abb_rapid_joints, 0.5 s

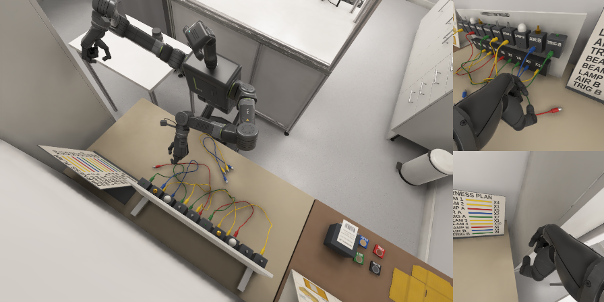R joints 155 60 -87 97 -88 111 -107, 424 -336 402, 16 23 -96, 82 -57 0, 13, tips 17 27 106, 17 66 108, 6 44 74, -10 40 66, -21 39 59. L joints 120 29 -102 117 -121 90 -30, 540 70 107, 38 -35 -85, -65 -76 2, 12, tips 17 -27 106, 18 -66 108, 6 -43 74, -10 -40 66, -22 -39 60. Torso joints 173. Base. Camera 819 459 1105, -42 -15 -89, -51 86 9
T_ROB_R: MoveAbsJ [154.8,60.0,-87.0,97.1,-87.8,111.1,-107.0], vmax, fine, tool0;
T_ROB_R: g_MoveTo 12.7;
T_ROB_R: Set_thumb [17.4,27.2,106.1];
T_ROB_R: Set_index [17.3,66.3,108.0];
T_ROB_R: Set_middle [6.2,43.6,74.3];
T_ROB_R: Set_ring [-10.3,40.2,65.8];
T_ROB_R: Set_little [-21.4,39.1,59.4];
T_ROB_L: MoveAbsJ [119.6,28.8,-102.5,117.1,-121.2,89.7,-29.7], vmax, fine, tool0;
T_ROB_L: g_MoveTo 12.1;
T_ROB_L: Set_thumb [17.2,-27.5,106.0];
T_ROB_L: Set_index [17.6,-66.0,107.9];
T_ROB_L: Set_middle [6.3,-43.1,73.8];
T_ROB_L: Set_ring [-10.1,-40.3,65.6];
T_ROB_L: Set_little [-21.7,-39.3,59.5];
Set_torso [173.0];
Set_base [0.0,0.0,0.0];

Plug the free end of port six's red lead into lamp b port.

T_ROB_R: MoveAbsJ [154.9,60.0,-86.9,97.2,-87.7,111.1,-106.9], vmax, fine, tool0;
T_ROB_R: g_MoveTo 12.5;
T_ROB_R: Set_thumb [17.5,26.8,105.9];
T_ROB_R: Set_index [17.1,65.9,107.9];
T_ROB_R: Set_middle [6.2,44.0,73.8];
T_ROB_R: Set_ring [-10.4,40.1,65.7];
T_ROB_R: Set_little [-21.1,39.1,59.4];
T_ROB_L: MoveAbsJ [111.7,21.9,-106.7,109.3,-131.3,83.1,-29.6], vmax, fine, tool0;
T_ROB_L: g_MoveTo 12.3;
T_ROB_L: Set_thumb [17.1,-27.3,106.0];
T_ROB_L: Set_index [17.0,-66.1,107.3];
T_ROB_L: Set_middle [6.3,-43.4,73.7];
T_ROB_L: Set_ring [-10.3,-40.3,65.3];
T_ROB_L: Set_little [-21.2,-39.3,59.1];
Set_base [0.1,0.0,0.0];
